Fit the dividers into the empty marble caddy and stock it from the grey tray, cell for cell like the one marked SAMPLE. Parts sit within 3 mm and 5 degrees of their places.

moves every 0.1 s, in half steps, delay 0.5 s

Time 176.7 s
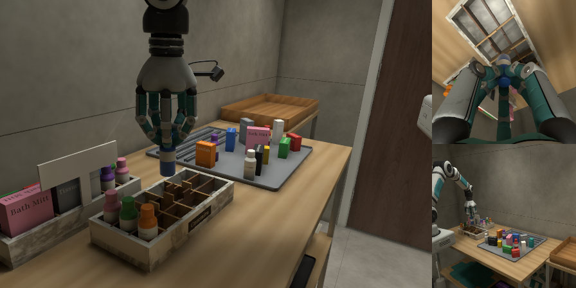C519 R478543375500600501451501413015t500485646i515495646m509512647r491512646l485495646e570438379

hold
hold
hold
R502516500
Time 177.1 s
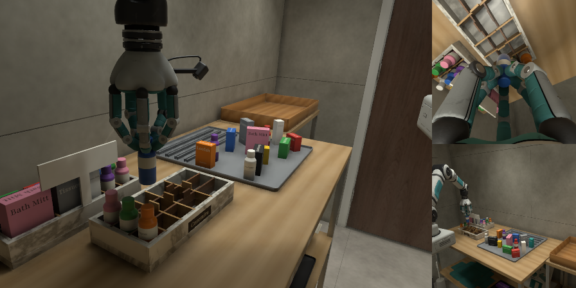C519 R473541365500600500454501411015t500485646i515495646m509512647r491513646l485495646e568441375

R502538500
R502562500
R502572500500500500500
R504572501
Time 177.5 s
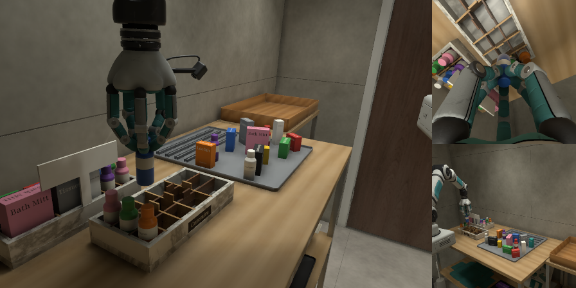C519 R473541365500600500454500411015t500485646i515495646m509512647r491513646l485495646e568441375

R504562501i484506490m490485490r510487491l516505491
R504546501500500500500
R504530501t500513493i483506489m489484488r510486490l517505489
R501512502m489484489
